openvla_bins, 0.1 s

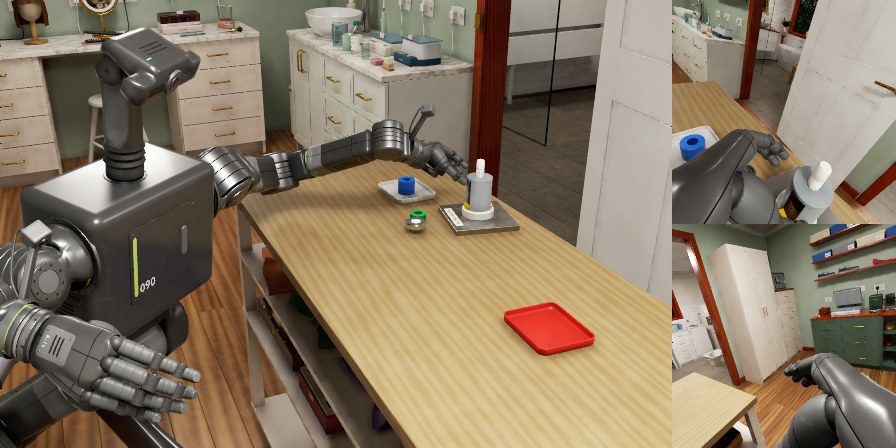R -187 160 802, 76 38 52, 54 6 -84, 96, tips 15 -12 123, 21 106 124, 4 106 125, -13 107 122, -28 104 102. L 287 -116 1652, 79 59 16, -13 41 -90, 71, tips 15 -4 124, 24 -90 126, 6 -90 125, -10 -40 66, -22 -39 60. Base. Camera 699, -2 -91 -41

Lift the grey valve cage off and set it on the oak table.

128 128 128 128 128 128 255 128 128 128 128 128 128 128 128 128 128 128 128 128 128 128 134 132 129 128 128 128 180 128 125 128 128 129 128 128 129 128 128 128 128 128 128 128 128 128 128
